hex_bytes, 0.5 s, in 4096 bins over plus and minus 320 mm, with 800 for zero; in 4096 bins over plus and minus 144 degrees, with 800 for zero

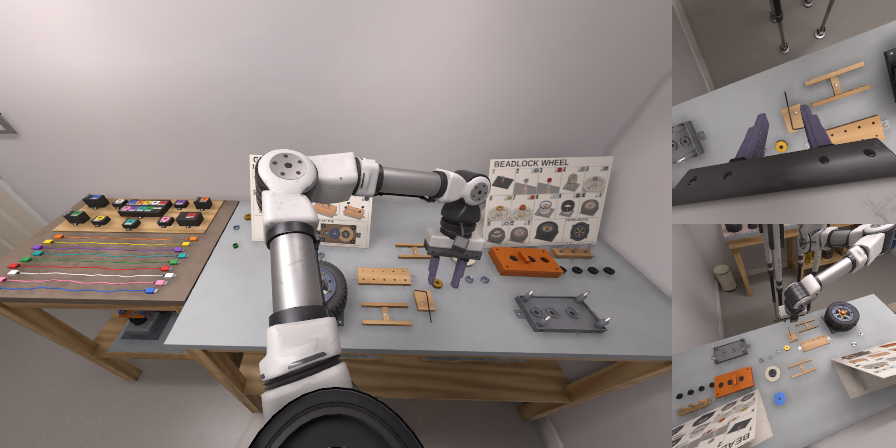R 256 480 336, -4 94 -34, -99 0 14, 44. Base. Head 0 42. Camera 628, 0 67 74, 100 0 0

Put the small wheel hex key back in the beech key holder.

done
